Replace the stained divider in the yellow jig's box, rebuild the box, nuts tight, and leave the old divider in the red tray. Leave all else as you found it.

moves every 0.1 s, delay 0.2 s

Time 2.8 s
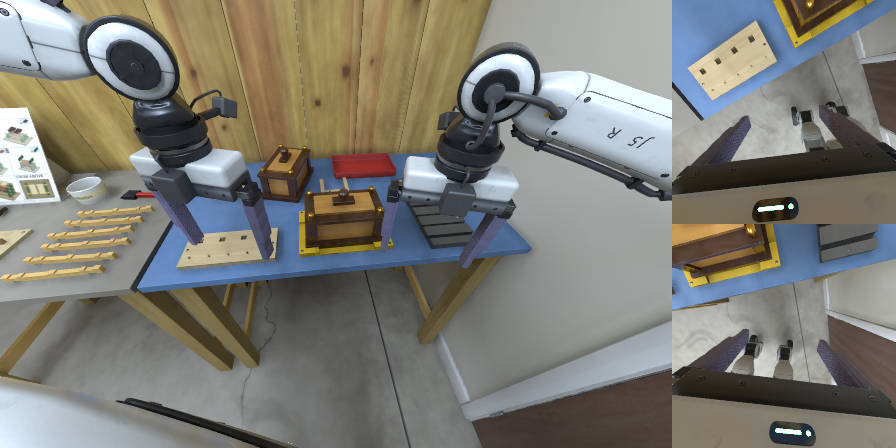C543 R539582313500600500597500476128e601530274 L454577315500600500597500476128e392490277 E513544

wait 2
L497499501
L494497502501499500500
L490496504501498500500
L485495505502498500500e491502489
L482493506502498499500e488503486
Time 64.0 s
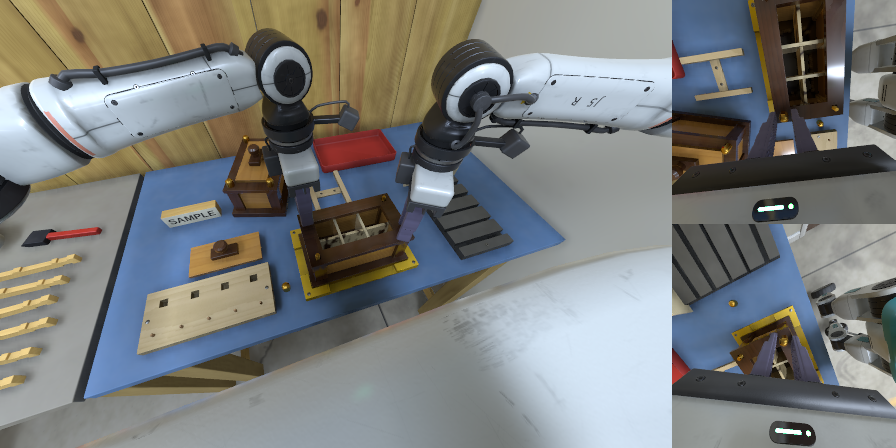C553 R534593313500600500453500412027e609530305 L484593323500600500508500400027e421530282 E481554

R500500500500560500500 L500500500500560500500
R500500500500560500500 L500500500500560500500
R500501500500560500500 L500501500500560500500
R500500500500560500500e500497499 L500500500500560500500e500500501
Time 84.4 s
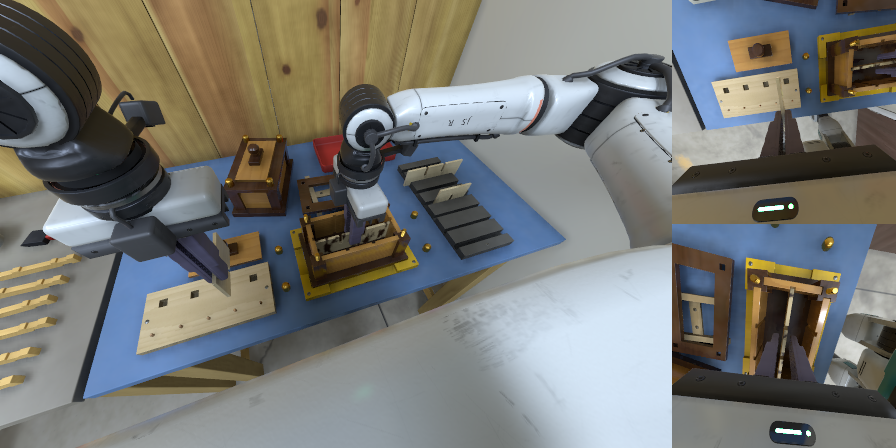C553 R509605318500600500530501404006e585535319 L455581285500600500596500529005e386521257 E481554

hold
hold
hold
hold
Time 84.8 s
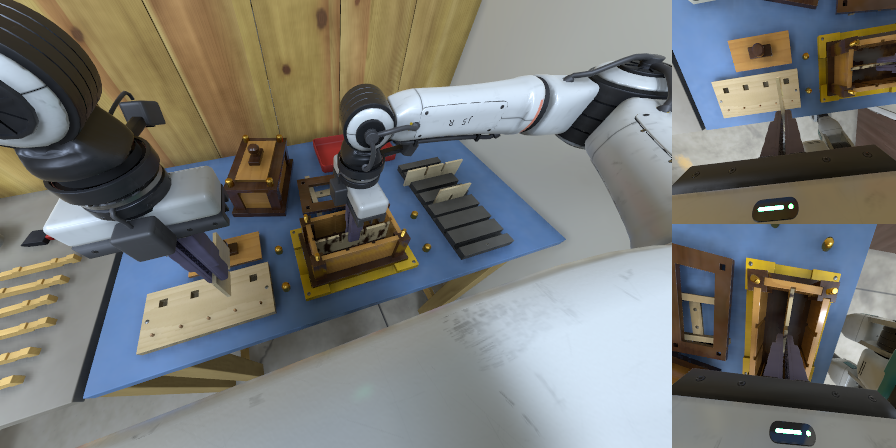C553 R509605318500600500530500404005e585535319 L455581285500600500596499529005e386521257 E481554

R500489500
R500478500
R500469500
R500465500
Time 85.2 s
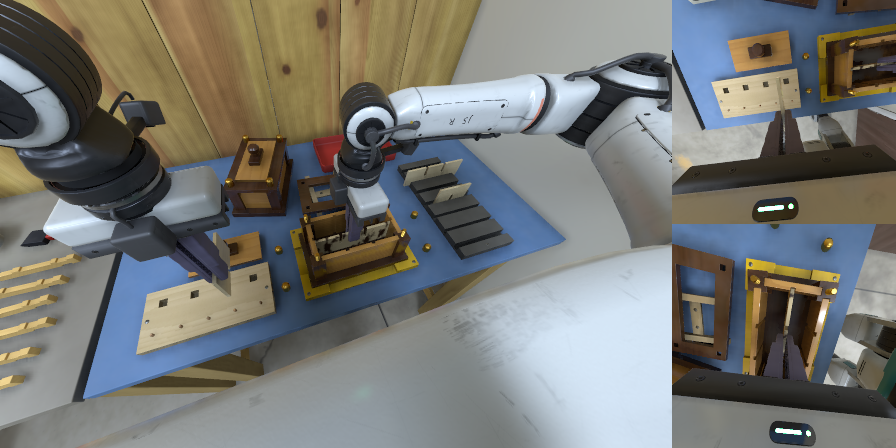C553 R509600318500600501530501404005e585533319 L455581285501600500596499529005e386521257 E481554

R500463500
R500465503501500500500
R501470518505500501500
R502476534510501502500e506486496
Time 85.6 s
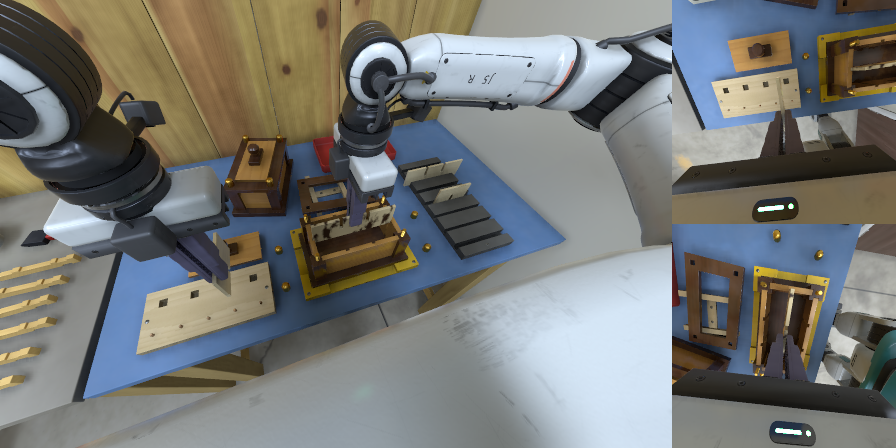C553 R509587318500600501529501404005e584526319 L455581285501600500596499529005e386521257 E481554

R504486551513501504500e510493495
R505496563515501504500e511501496
R505505568516501504500e512505496
R505509568516501504500
